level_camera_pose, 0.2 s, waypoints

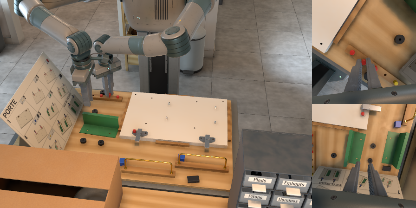R -271 924 1117, 0 100 0, -14 0 -99, 21. L -229 1083 1368, 0 100 0, -80 0 -60, 12. Base. Camera 1935, -1 65 76, 100 1 0
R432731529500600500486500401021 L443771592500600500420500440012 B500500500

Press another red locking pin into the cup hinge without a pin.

R432731529499600500486500401021 L445764590500600500423500437000
